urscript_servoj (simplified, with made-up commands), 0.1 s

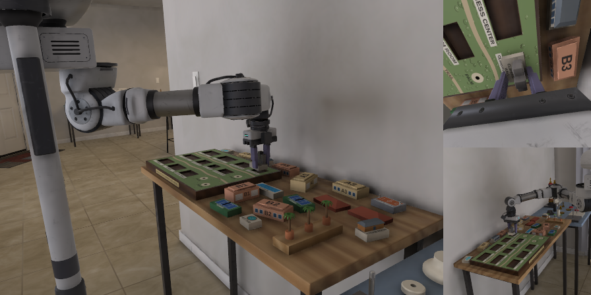R joints 47 92 -94 99 91 -86 -39, 760 19 875, 0 -1 -100, 100 1 0, 39. Torso joints 634. Base. Camera 96 -851 1178, 49 84 -21, 86 -51 -5
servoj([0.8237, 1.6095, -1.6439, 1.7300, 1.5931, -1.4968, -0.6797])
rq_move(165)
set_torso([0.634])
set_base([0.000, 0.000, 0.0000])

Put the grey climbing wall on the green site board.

servoj([0.8231, 1.6092, -1.6436, 1.7291, 1.5933, -1.4977, -0.6844])
rq_move(188)
set_base([0.000, 0.000, -0.0001])
